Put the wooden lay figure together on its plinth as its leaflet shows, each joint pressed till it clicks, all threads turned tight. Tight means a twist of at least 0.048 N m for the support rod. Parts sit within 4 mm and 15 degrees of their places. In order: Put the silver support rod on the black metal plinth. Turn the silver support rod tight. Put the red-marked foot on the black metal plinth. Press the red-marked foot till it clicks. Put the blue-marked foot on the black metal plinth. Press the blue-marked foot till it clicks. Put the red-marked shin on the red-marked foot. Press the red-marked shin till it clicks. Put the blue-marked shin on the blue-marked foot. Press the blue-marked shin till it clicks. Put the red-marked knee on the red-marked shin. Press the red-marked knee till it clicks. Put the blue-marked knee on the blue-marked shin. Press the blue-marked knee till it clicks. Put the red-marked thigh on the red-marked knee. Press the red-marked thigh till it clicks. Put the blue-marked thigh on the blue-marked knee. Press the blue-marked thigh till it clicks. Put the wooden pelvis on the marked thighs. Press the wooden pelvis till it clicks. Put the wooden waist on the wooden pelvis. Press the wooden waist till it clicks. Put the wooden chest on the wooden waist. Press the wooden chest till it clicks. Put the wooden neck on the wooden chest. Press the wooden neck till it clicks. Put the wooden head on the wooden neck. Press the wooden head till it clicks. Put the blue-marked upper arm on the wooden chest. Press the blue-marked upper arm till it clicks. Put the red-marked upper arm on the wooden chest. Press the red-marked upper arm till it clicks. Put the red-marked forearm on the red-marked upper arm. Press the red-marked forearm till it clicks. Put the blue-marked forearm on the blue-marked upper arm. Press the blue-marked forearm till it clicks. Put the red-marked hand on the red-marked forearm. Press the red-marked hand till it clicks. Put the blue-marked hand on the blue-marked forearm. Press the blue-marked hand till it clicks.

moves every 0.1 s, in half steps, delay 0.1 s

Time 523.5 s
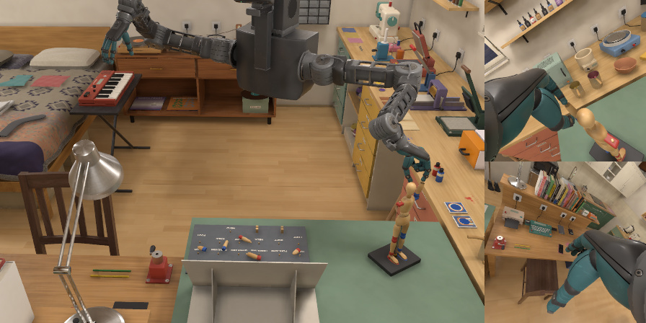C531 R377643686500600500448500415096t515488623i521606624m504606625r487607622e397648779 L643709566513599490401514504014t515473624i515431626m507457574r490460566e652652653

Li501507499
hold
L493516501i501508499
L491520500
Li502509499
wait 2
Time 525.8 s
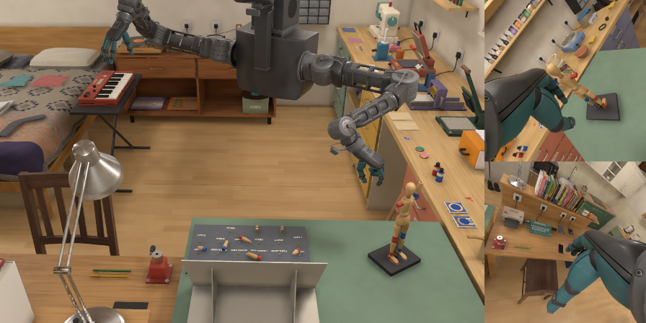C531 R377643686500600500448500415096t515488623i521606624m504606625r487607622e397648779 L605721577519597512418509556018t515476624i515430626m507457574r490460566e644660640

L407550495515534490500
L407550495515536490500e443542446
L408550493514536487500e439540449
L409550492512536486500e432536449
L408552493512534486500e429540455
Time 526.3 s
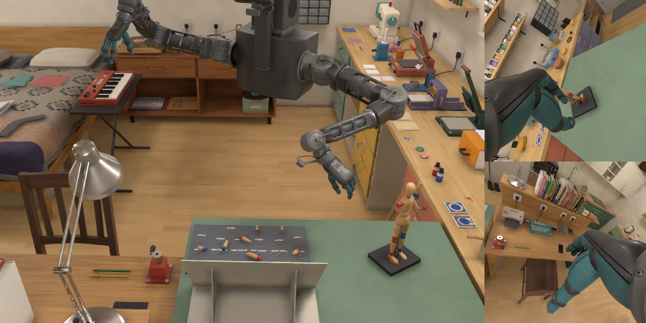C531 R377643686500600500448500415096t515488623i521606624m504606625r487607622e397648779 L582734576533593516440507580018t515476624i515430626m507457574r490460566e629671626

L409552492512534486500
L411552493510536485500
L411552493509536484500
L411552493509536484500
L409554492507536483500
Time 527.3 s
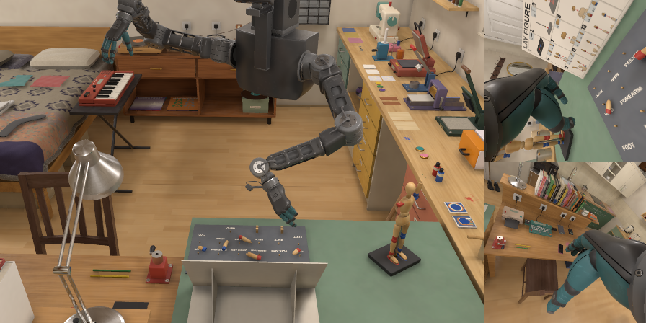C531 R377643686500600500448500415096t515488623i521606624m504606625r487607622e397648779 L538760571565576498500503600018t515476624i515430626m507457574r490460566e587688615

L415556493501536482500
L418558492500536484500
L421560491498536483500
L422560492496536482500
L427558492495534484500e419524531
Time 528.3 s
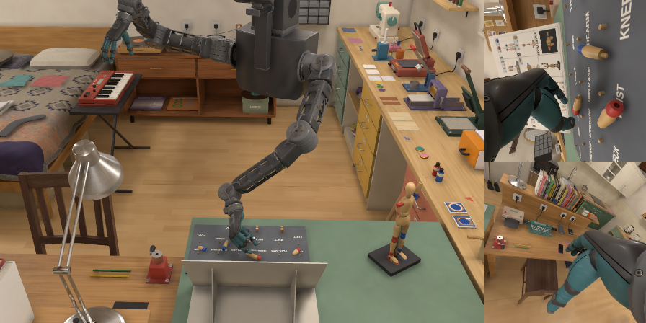C531 R377643686500600500448500415096t515488623i521606624m504606625r487607622e397648779 L505785566572556459551499586018t515476624i515430626m507457574r490460566e553701627

hold
hold
hold
hold
L499504497
L497508496503500499500
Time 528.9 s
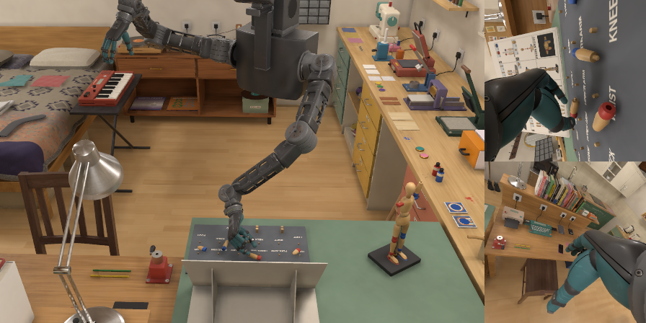C531 R377643686500600500448500415096t515488623i521606624m504606625r487607622e397648779 L504786566571557458552499586018t515476624i515430626m507457574r490460566e553701627

L495512497
L493512496504500497500
L495512497504498497500
L493510496504500500500
L495510497504500500500
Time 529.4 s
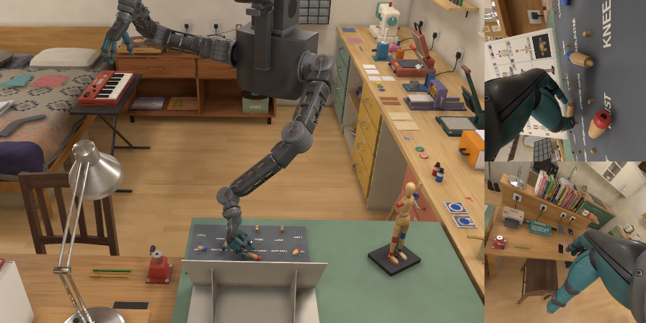C531 R377643686500600500448500415096t515488623i521606624m504606625r487607622e397648779 L503789565572557460551496586018t515476624i515430626m507457574r490460566e549703630

L496510498
L497512501
hold
hold
L500500500
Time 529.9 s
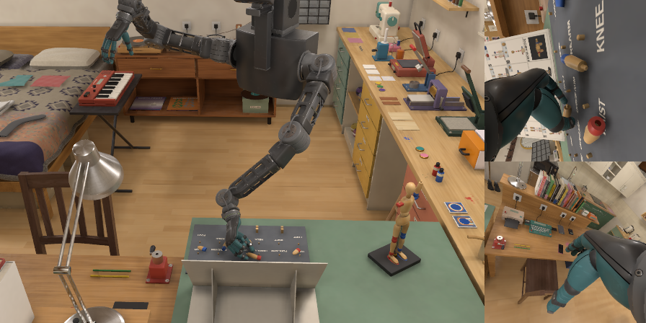C531 R377643686500600500448500415096t515488623i521606624m504606625r487607622e397648779 L502791565572557461551494586018t515476624i515430626m507457574r490460566e547704631

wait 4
Li500500499
Lt500496501i500506500
Lt500496500i500505500
Lt500496500
Lt500495500i500506500
hold
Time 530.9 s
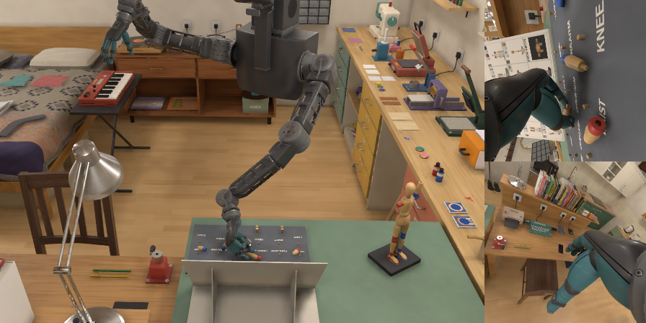C531 R377643686500600500448500415096t515488623i521606624m504606625r487607622e397648779 L502791565572557461551494586011t515472624i515435626m507457574r490460566e547704631

Lt500496500i501506500
Lt500495500i501506500
Lt500495500i501506500
Lt500498499i500503499
Lt500494498i501507497m500500499r500500499
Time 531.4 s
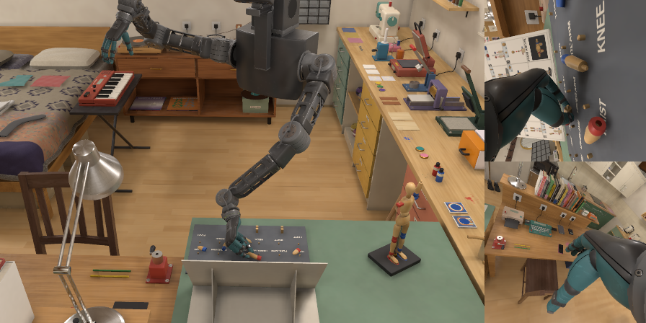C531 R377643686500600500448500415096t515488623i521606624m504606625r487607622e397648779 L502790565572557461551494586004t515468625i516440627m507457574r490460566e547704631

L503498499t501495498i501506497m500500497r500500497
L501492498t500494499
L501480498i501506499m500500497r500500497
L498468499m500500497r500499498
L501462498r500499498
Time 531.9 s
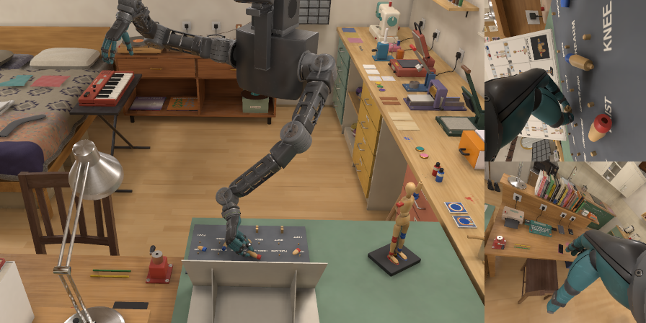C531 R377643686500600500448500415096t515488623i521606624m504606625r487607622e397648779 L503787565572557461551494586004t515468625i516441626m507456570r490459562e550702628

L500464500
L502474501
hold
hold
hold
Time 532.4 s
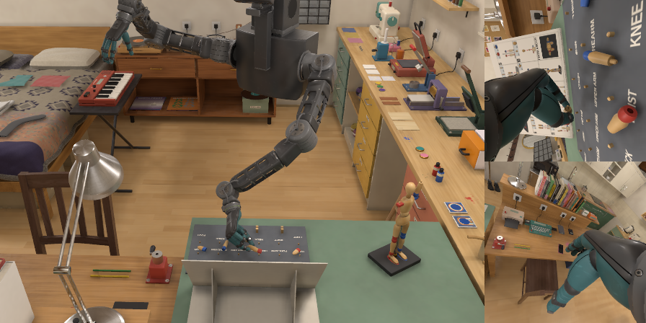C531 R377643686500600500448500415096t515488623i521606624m504606625r487607622e397648779 L503782565572557461551494586004t515468625i516441626m507456569r490459561e553699625

Lt501494498
hold
L497500501
hold
hold
hold
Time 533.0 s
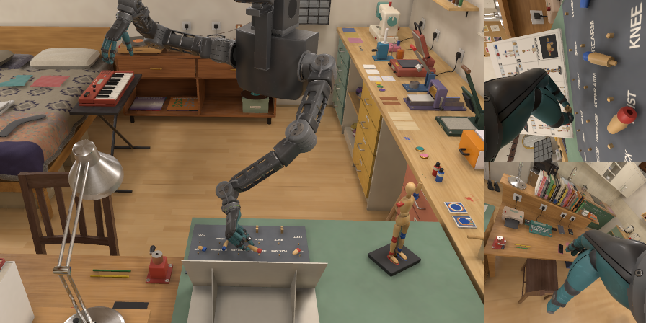C531 R377643686500600500448500415096t515488623i521606624m504606625r487607622e397648779 L502782565572557461551494586004t515468624i516441626m507456569r490459561e553699625

L508492498501494503500
L516480495502488508500
L532462492503478515500
L546452491504470518500
L558448490505466521500
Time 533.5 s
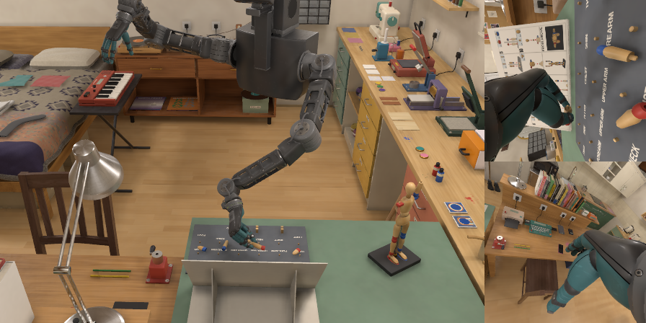C531 R377643686500600500448500415096t515488623i521606624m504606625r487607622e397648779 L508776564571564472540497592004t515468624i516441626m507456569r490459561e560696621

L562450490504464522500e566470470
L564452491501464523500
L564452491499464522500t502493499i501507498m500500499r500500499
L566454492499464522500t502492498m500500498
L568454491498464521500t502491498i501508497r500500498
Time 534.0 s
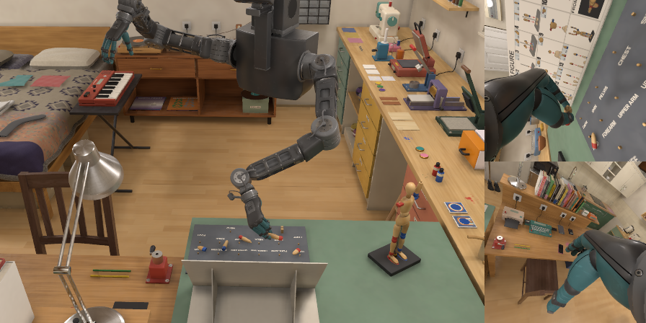C531 R377643686500600500448500415096t515488623i521606624m504606625r487607622e397648779 L524764563562578493510501600004t516468625i516441626m507456568r490459560e577690615

L568454491495464522500m500499498r500499498
L570456492495464522500i501509497m500499498
L570456492493464521500t500493498i501507498e569476499
L570456492493464521500t500495499i501505499
L570456492490464522500m500501501r500501501
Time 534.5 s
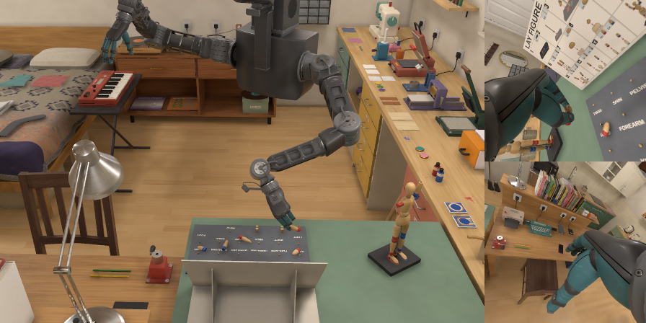C531 R377643686500600500448500415096t515488623i521606624m504606625r487607622e397649779 L540753561545589506478505597004t516467625i516441626m507455565r490458558e595685614

L572456493489464521500i501506498m500501502
L573458496488466518500r500501502
L573456496486466517500
L573458496484466516500
L573458496484464516500
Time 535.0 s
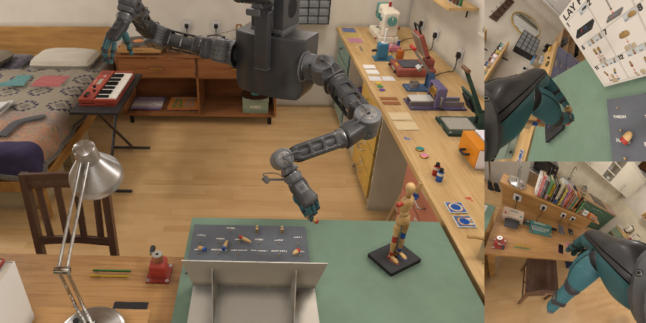C531 R377643686500600500448500415096t515488623i521606624m504606625r487607622e397648779 L558742560527596506448509585004t516468625i516441626m507456567r490459560e613680618

L573458496483464516500e557470521
L573456496481466515500
L573458496479466514500
L573460496480466512500
L573458496478464511500
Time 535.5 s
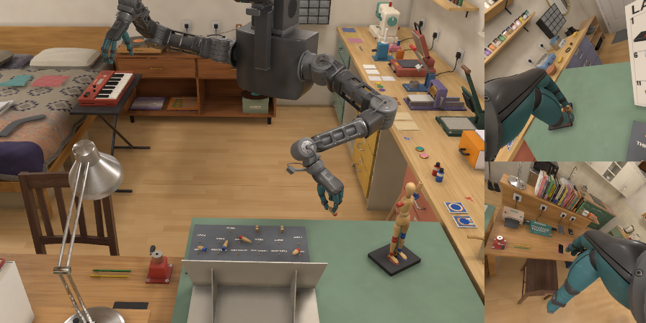C531 R377643686500600500448500415096t515488623i521606624m504606625r487607622e397648779 L576731558514599495424514563004t516468625i516441626m507456567r490459560e627673625

L574458497478466511500
L573460499477466508500
L573460499477466506500
L573460499476466503500
L574460497476466503500
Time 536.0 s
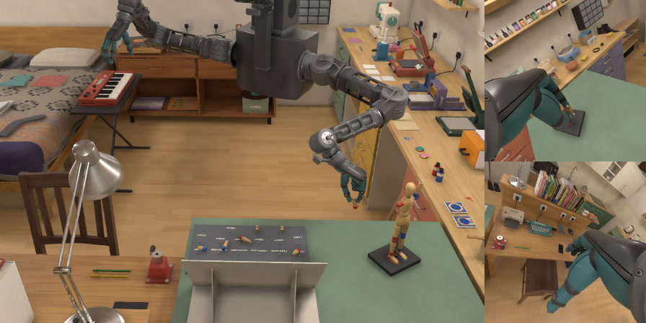C531 R377643686500600500448500415096t515488623i521606624m504606625r487607622e397648779 L594721557511597479408518534004t516468625i516441626m507456567r490459560e637666632

L574460497475466500500
L574462497475466500500
L574464497474466497500
L574466497475466496500
L573472496476466494500
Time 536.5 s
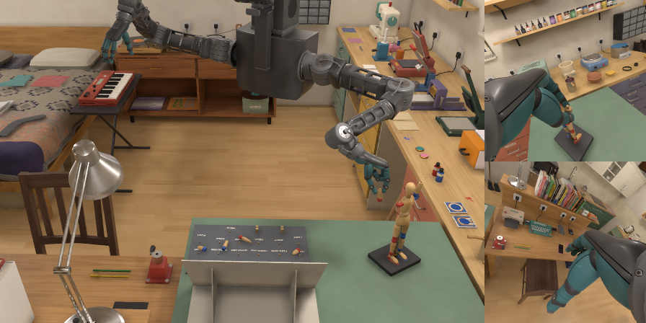C531 R377643686500600500448500415096t515488623i521606624m504606625r487607622e397648779 L613711556520590462403522501004t516468625i516441626m507456567r490459560e642662637

L568476496479470493500
L551488498485476494500
L535496498490484497500
L516500500495492497500
Lt500493498m500500501
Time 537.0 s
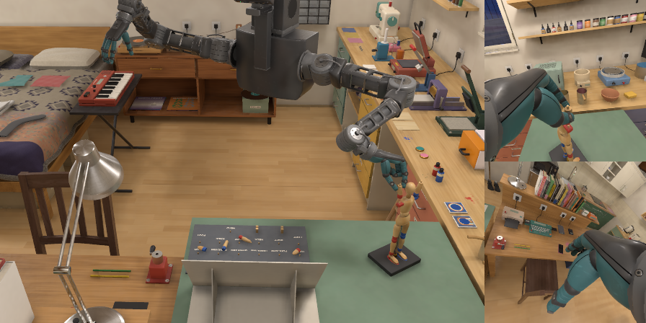C531 R377643686500600500448500415096t515488623i521606624m504606625r487607622e397648779 L626708555531584456405525480004t516468625i516441626m507456567r490459560e644660639

hold
hold
hold
L501504498499502502500
L501508498501504503500
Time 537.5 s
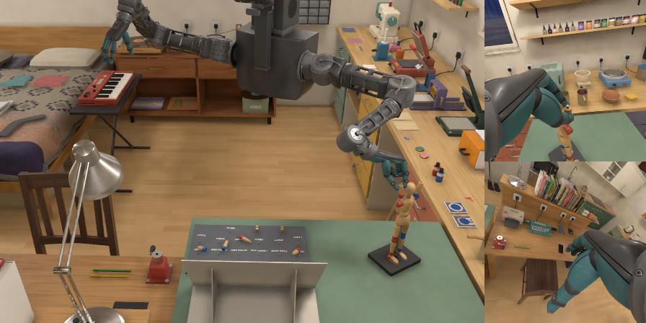C531 R377643686500600500448500415096t515488623i521606624m504606625r487607622e397648779 L626708554531584455405525481004t515467625i516441626m507456568r490459560e644660639

L503510499501506503500
L501512498501508503500
L503512499501506503500
L500510500
L500508500
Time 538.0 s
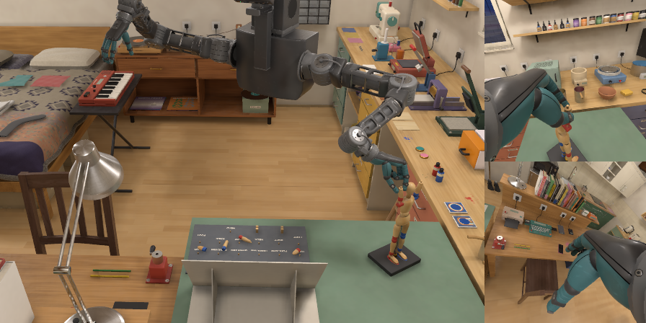C531 R377643686500600500448500415096t515488623i521606624m504606625r487607622e397648779 L626711554527585455404523485004t515467625i516441626m507456568r490459560e645659640

L500510500
L500512500
L500512500
L500508500
L500504500
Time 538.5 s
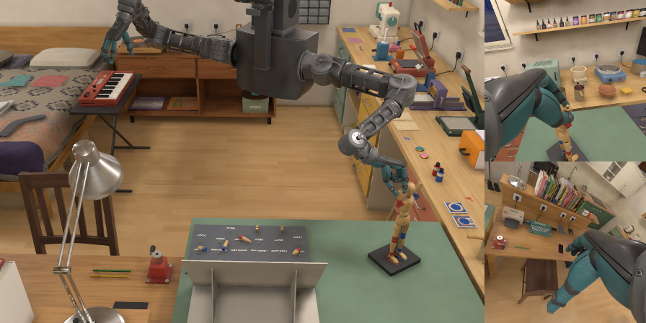C531 R377643686500600500448500415096t515488623i521606624m504606625r487607622e397648779 L626713554527585455404523485004t515467625i516441626m507456568r490459560e645660640

hold
hold
hold
Lt500497499i500504499
Lt500499500i500501500
Lt500502500i500498500
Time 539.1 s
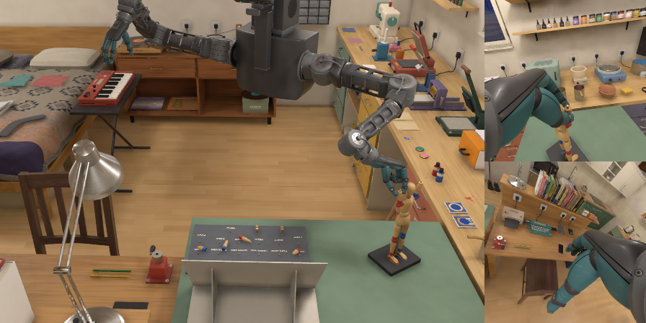C531 R377643686500600500448500415096t515488623i521606624m504606625r487607622e397648779 L626713554527585455404523485005t515468625i516440626m507456568r490459560e645660640

Lt500504500i500496500
Lt500506500i499493500m500500501r500500501
Li499494500m500500502r500501503
Lt500502500m500501503r500501504
Lm499501504r500501504
hold
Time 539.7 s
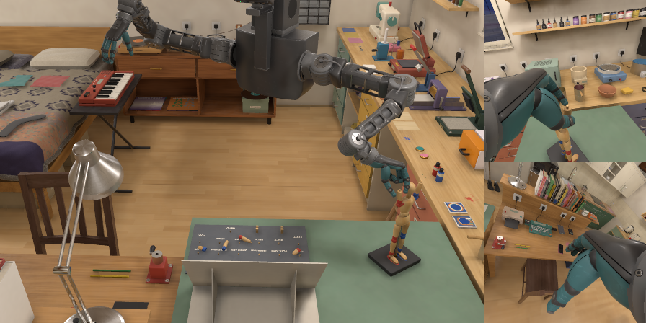C531 R377643686500600500448500415096t515488623i521606624m504606625r487607622e397648779 L626714554527585455404523485013t515474625i515433626m507457571r490460564e645660640

Lr500500502
L500498500i500501500m500499502
L498492504
L496484507502502501500
L493476508507504504500
L491472504515506506500
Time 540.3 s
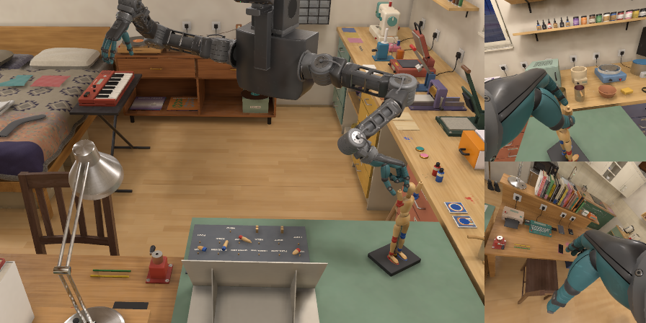C531 R377643686500600500448500415096t515488623i521606624m504606625r487607622e397648779 L625712555527585455404523486013t515473625i515434626m506456574r490460566e645659641

L488472498524508511500
L489478492532510513500
L489484487534512514500
L488490489530512512500
L490496490521508507500
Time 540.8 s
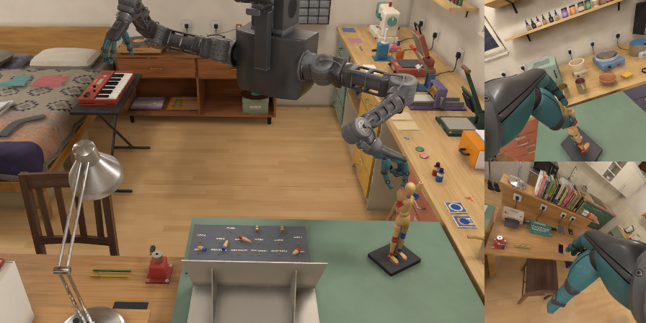C531 R377643686500600500448500415096t515488623i521606624m504606625r487607622e397648779 L622706555515596475401515499013t515473625i515434626m506456574r490460566e644660639

L492500493513506505500
hold
L500500500502500501500
hold
hold
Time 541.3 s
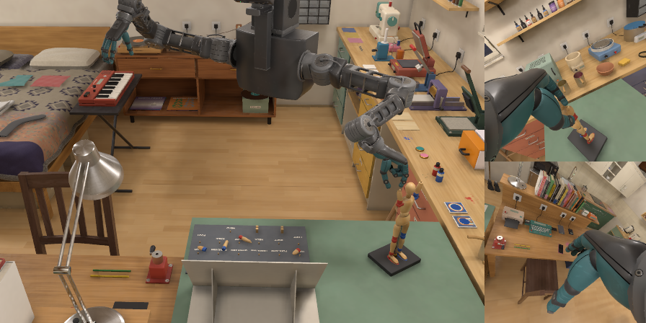C531 R377643686500600500448500415096t515488623i521606624m504606625r487607622e397648779 L621706554512598483401512503013t515473625i515434626m506456574r490460566e642660637

L500506500
L498510499500502500500
L498512499
L500508500
hold
